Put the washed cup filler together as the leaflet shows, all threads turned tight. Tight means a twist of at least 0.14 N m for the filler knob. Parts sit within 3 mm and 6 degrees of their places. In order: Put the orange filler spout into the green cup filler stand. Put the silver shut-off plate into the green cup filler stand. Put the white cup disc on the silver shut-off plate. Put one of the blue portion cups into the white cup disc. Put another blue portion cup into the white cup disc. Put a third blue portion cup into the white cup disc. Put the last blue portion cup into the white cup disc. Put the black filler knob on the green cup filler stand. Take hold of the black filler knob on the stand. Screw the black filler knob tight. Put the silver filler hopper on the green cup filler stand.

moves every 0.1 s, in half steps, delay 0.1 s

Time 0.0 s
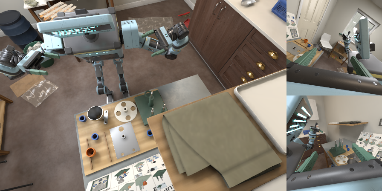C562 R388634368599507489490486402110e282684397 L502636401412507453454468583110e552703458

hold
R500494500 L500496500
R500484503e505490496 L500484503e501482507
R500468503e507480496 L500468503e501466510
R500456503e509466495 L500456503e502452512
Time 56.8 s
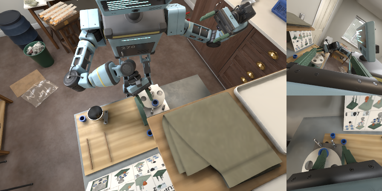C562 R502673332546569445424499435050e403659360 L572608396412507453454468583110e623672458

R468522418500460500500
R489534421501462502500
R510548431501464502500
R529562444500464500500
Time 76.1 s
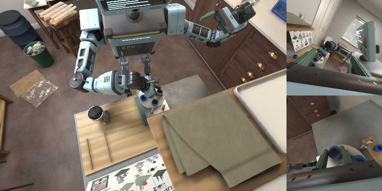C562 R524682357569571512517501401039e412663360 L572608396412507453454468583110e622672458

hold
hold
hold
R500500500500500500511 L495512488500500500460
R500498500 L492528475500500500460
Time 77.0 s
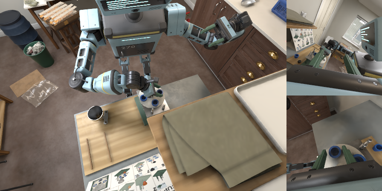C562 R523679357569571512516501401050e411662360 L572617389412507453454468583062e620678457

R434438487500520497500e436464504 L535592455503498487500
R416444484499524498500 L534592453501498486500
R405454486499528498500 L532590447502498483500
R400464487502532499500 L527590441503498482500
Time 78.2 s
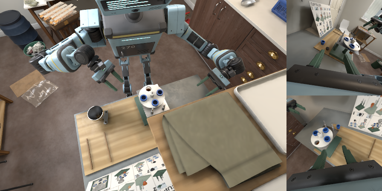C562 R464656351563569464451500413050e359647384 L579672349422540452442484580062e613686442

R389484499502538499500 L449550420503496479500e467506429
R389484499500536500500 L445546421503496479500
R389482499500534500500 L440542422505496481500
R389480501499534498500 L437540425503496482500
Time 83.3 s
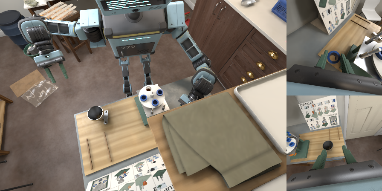C562 R396644350531567432409500458050e337637446 L547690320451569448428501569039e596685412

L478446592501490502500
L462448589501490502500e515498518
L451448585501490502500
L440452578501490502500
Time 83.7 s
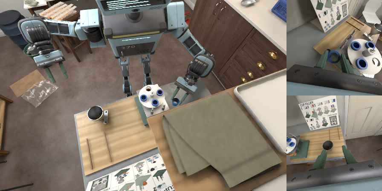C562 R396644350531567432409500458050e337637446 L542678340455569444422500563039e603684420

L433454572500488500500
L422460565500490500500
L415464558500490500500
L412474548501492502500
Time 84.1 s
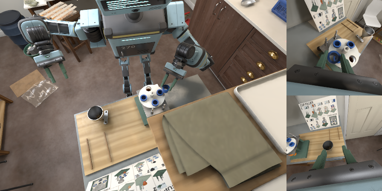C562 R396644350531567432409500458050e337637446 L527668355460569440417501556039e600682414

L416484539501494502500e455466436
L428500526500494500500e462468451
L442514515500496500500e472478466
L458530506501498502500e488490486
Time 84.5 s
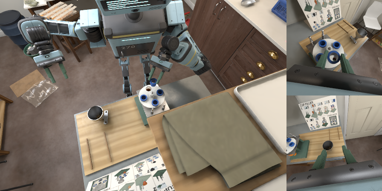C562 R396644350531567432409500458050e337637446 L510666362463570438414501552039e590676401

L476540502501498502500e500506503
L490534501
L498526501
L500516500
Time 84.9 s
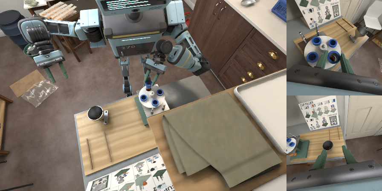C562 R396644350531567432409500458050e337637446 L505673362464570438414500551039e588677400

L500510500
L500506500
L500504500
L500502500
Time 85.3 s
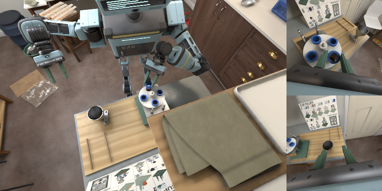C562 R396644350531567432409500458050e337637446 L505675362464570438414500551039e589678401

L500502500
hold
L500502500
hold
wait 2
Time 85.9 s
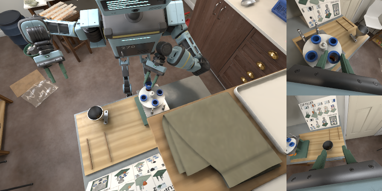C562 R396644350531567432409500458050e337637446 L505676362464570438414500551039e589679401

L502502499
L499502496
L499504493502500499500
L499504493
L499506496502500499500
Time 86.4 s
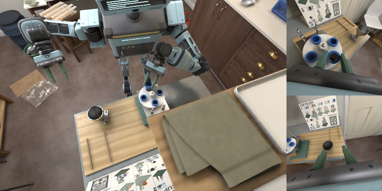C562 R396644350531567432409500458050e337637446 L505676361464570439414500551039e589679401

L499510498
L500510500
L502508499
L502508499
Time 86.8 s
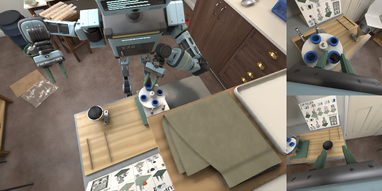C562 R396644350531567432409500458050e337637446 L505678361464571439414500551039e589680402

L500510500
L500510500
L498512501
L501512502
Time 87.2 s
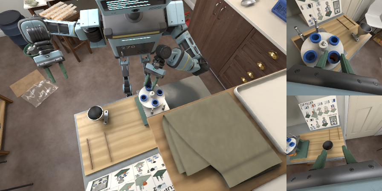C562 R396644350531567432409500458050e337637446 L505680361464571439414500551039e589681403

L501510502
L500510500
L500510500
hold
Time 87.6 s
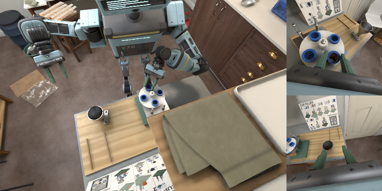C562 R396644350531567432409500458050e337637446 L505683361464571439414500551039e590682404

L500502500
hold
hold
L500500500500500500511
hold
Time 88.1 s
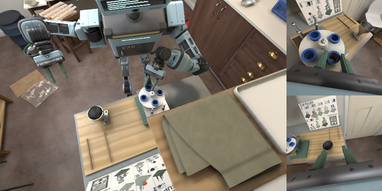C562 R396644350531567432409500458050e337637446 L505683361464571439414500551039e590683405

hold
hold
L503494503
L508480506
L520472502500502500500
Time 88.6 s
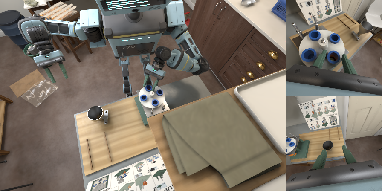C562 R396644350531567432409500458050e337637446 L506683361464571439414500551050e590683405

L538472492500506500500
L557478478502512499500
L574486467502518499500
L585496458500522500500
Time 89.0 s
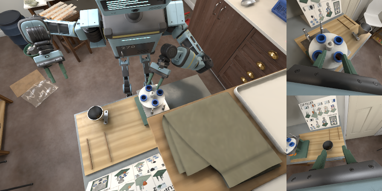C562 R396644350531567432409500458050e337637446 L513677360462571441416500555050e597678408

L589504454500526500500
L591512453500528500493
L590518451500528500500
L583528449500528500500
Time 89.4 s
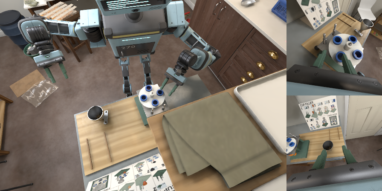C562 R396644350531567432409500458050e337637446 L532678350451571449428500569044e610675422

L573538450499528498500
L553548451499526498500
L529556450500524497500
L502564446500524497500
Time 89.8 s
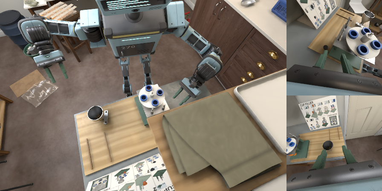C562 R396644350531567432409500458050e337637446 L548685340441570460443499582043e611676425

L480568441499524498500
L467570442500522500500
L464564447500518500500
L468556459499514498500
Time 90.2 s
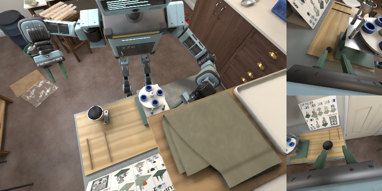C562 R396644350531567432409500458050e337637446 L545700328435570471458499591043e602680414

L478548471499510498500
L489540483499506498500
L496530493
L499518498
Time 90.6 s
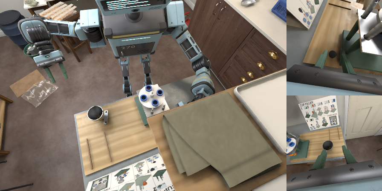C562 R396644350531567432409500458050e337637446 L540711321433571476466500594043e594683408

hold
hold
L501500502
hold
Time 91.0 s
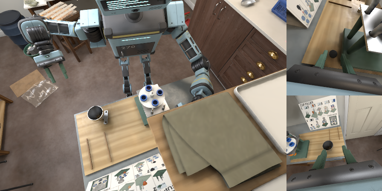C562 R396644350531567432409500458050e337637446 L540713321433571476466500594043e593683408

L496508498
L486520493
L482528491
L484530493
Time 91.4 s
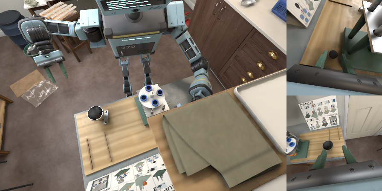C562 R396644350531567432409500458050e337637446 L538716320434571476466500594043e592684408

L488528495
L493522498
L496512498
hold
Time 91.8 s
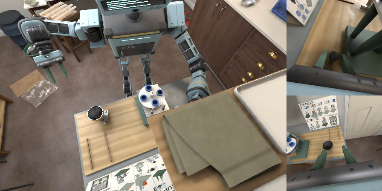C562 R396644350531567432409500458050e337637446 L536721320434571476466500594043e590686407

hold
L500500500500500500482
hold
hold
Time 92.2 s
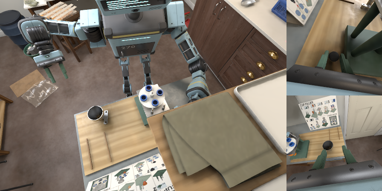C562 R396644350531567432409500458050e337637446 L536722319434571476466500594031e589686407

hold
hold
L500500500500500500493
L500500500500500500504
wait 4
L501486502
L504472505
L513456513500498500500
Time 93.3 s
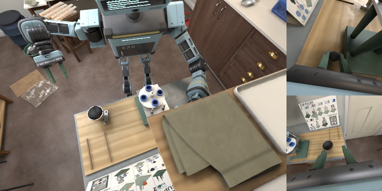C562 R396644350531567432409500458050e337637446 L536720320434571476466500594030e590686407

L522446523500496500500
L536436537500494500500
L544430549501492502500
L541422555501490502500
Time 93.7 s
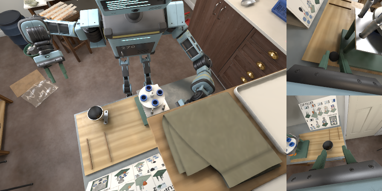C562 R396644350531567432409500458050e337637446 L542707326435571473463500593030e597683411

L532414554500490500500
L513410549500490500500
L494406546501490502500
L471408543501490502500
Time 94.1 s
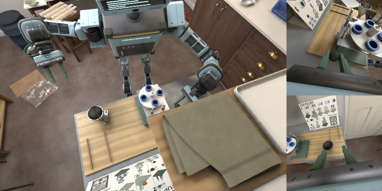C562 R396644350531567432409500458050e337637446 L547688336437571468455500589030e607677419

L453414537500490500500
L435424531500490500500
L422434529500490500500
L415448526500490500500
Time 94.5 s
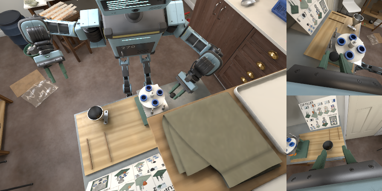C562 R396644350531567432409500458050e337637446 L536670344439571464448500586030e609670417

L413460523500492500500
L417474520501494502500
L426488515500496503500
L444502511
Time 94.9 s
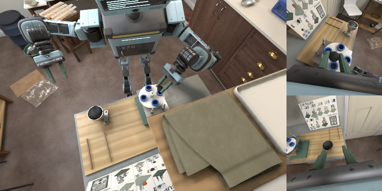C562 R396644350531567432409500458050e337637446 L518663349442571461444499583030e602667407

L460514508
L477520504
L490520501
L497516500
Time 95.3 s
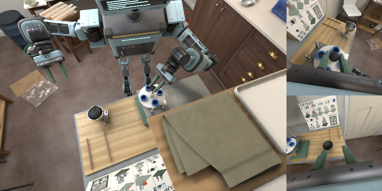C562 R396644350531567432409500458050e337637446 L510666350442571460443499582030e597668403

L500510500
hold
L500504500
L500504500
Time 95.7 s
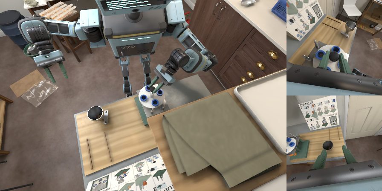C562 R396644350531567432409500458050e337637446 L510668350441571460443499582030e598670404

hold
L503502500
hold
L500500500
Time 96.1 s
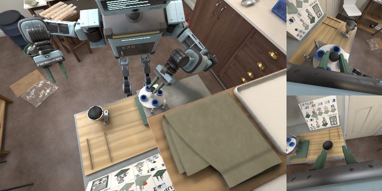C562 R396644350531567432409500458050e337637446 L510668350441571460443499582030e598670404

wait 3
L499502498
L497504497502500499500
L499506498503500500500
L497504500
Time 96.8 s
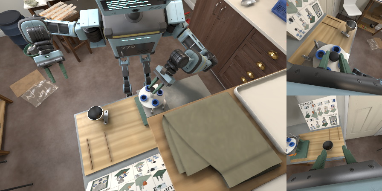C562 R396644350531567432409500458050e337637446 L510669349442571461443499582030e597670404

L500506500
L500508500
L500508500
L500510500
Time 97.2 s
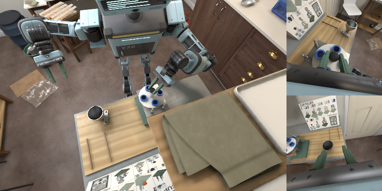C562 R396644350531567432409500458050e337637446 L510670350441571461443498582030e597671404

L500510500
L500506500
L500504500
hold
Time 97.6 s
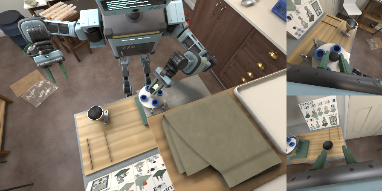C562 R396644350531567432409500458050e337637446 L509672350441571461443498582030e597672405

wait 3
L500502500
L500504500500504500500
L500504500500510500500
L498504501502518499500
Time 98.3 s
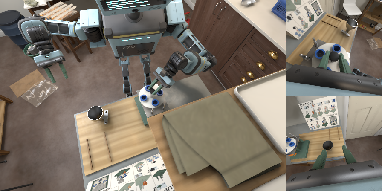C562 R396644350531567432409500458050e337637446 L510672350441571461444499583030e598672405

L498506501502528499500
L498506501502536499500
L498506501502538499500
L498506501502538499500
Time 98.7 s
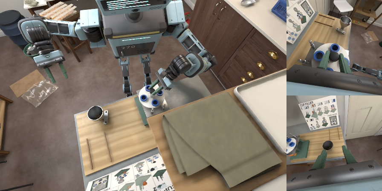C562 R396644350531567432409500458050e337637446 L509672350435571473461499592030e597672404

L498506501502536499500
L498506501500532497500
L498506501500524497500
L500506500502514499500
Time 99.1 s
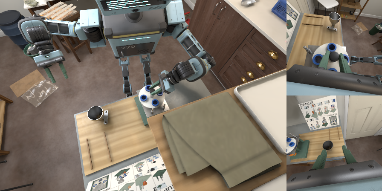C562 R396644351531567432409500458050e337637446 L509672350430571491486499599030e594671402

hold
hold
hold
L500500500500500500500
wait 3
L502500499500500500526
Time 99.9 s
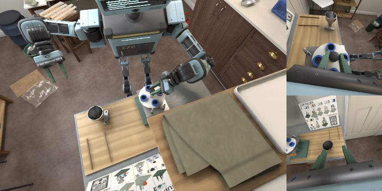C562 R396644350531567432409500458050e337637446 L509672350429571495492498600030e593671401

hold
L500500500
hold
hold
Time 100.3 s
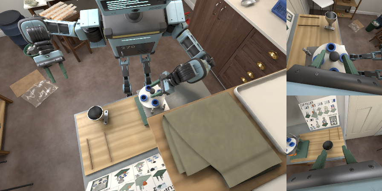C562 R396644350531567432409500458050e337637446 L509672350429571495492498600056e593671401

L500504500501500494500
L498506501501500486500
L499504498502492477500
L500502497501482473500
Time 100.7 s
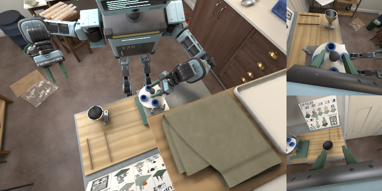C562 R396644350531567432409500458050e337637446 L509673351433574496492498600056e593670400

L502502499504468471500
L504500499507454468500
L504500499511442467500
L504500499514434467500
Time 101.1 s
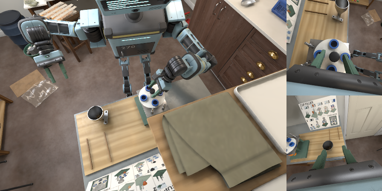C562 R396644350531567432409500458050e337637446 L510673350453587486470499595056e591662395

L504502499518426469500e462438467
L503502500524420472500e466412471
L504502502526416478500e469400479
L504504502527414485500e470410486
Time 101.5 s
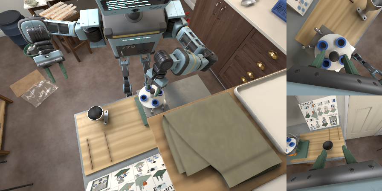C562 R396644350531567432409500458050e337636446 L510674350484597483426500567056e583648389

L504504502524414491500e471436490
L503502503520416496490e478450495
L501500502513420500500
L500500500507424502500
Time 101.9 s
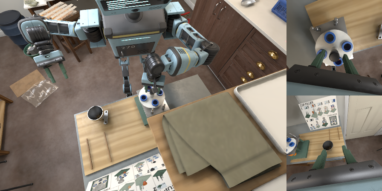C562 R396644350531567432409500458050e337637446 L511674351500600497401500510055e578632387

L500500500501432502500
L500502500501440502500e503490503
L500500500498450501500
L500498500498462501500
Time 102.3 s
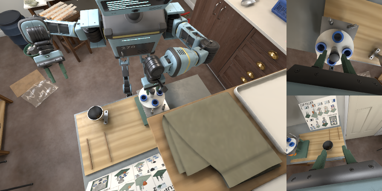C562 R396644350531567432409500458050e337637445 L511674351500600501408500460046e577630387

L500500500500478500500
L500500500
L500500500500498500500
hold
